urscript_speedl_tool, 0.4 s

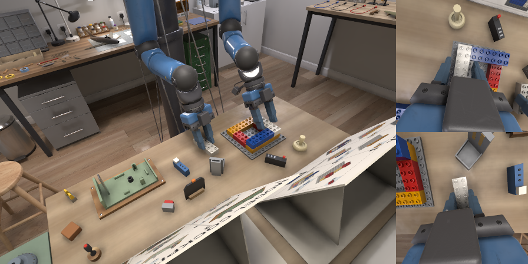R -14 503 520, 22 94 -26, -77 0 -64, 30. L 198 481 579, 29 85 -43, -83 0 -56, 50. Base. Camera 530, -5 66 75, 100 8 0

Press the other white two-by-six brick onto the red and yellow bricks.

speedl(in_tool([0.019, -0.010, -0.046, -0.01, 0.00, 0.02]), a=5) # right
rq_move(199) # right
speedl(in_tool([0.029, -0.009, -0.070, -0.07, 0.00, 0.11]), a=5) # left
rq_move(118) # left
set_base([0.000, 0.000, 0.000])
